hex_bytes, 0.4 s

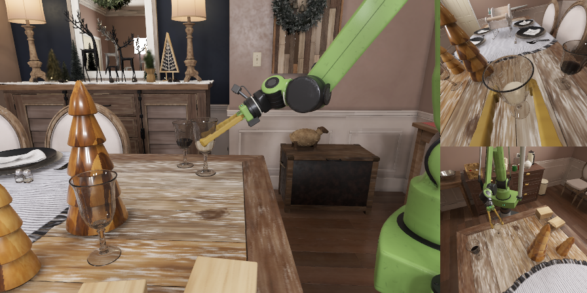R -46 213 851, -84 54 -2, -2 -1 100, 66. Camera 377, 0 27 96, 100 1 0

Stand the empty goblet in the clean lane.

9719E9B1C800800800683
